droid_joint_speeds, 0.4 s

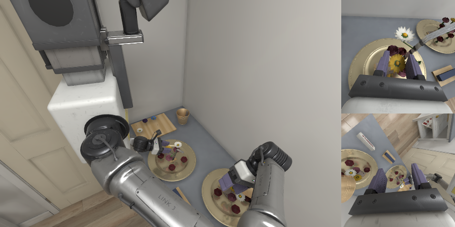R joints 94 58 -103 103 -65 105 -38, 414 -332 409, -58 2 -82, -81 11 58, 60. L joints -31 12 -38 118 114 41 65, 277 77 147, 91 -5 -41, -5 -100 0, 41. Torso joints 669. Base. Camera 151 -542 975, 17 73 -66, 97 -23 0

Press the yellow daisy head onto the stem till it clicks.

[0.00, 0.00, 0.00, 0.00, 0.00, 0.00, 0.00, 0.36, 0.06, -0.01, 0.01, -0.04, 0.06, 0.00, -0.03, 0.57, 0.000, 0.000, 0.000, 0.000]
